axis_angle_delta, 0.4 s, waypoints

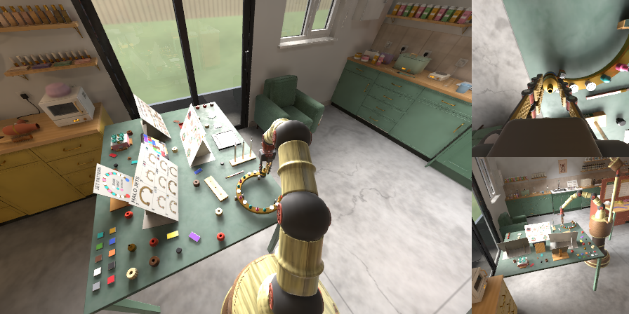R 639 -311 74, 0 0 -100, 17 98 0, 32. Base. Camera 52 154 950, 64 -28 -72, -41 -91 0

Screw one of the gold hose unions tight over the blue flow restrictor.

position: 0.1 0.1 -0.2; rotation: -0.37 -0.92 -0.12 0.4; gripper: 4.3
base: 0.0 0.0 0.0
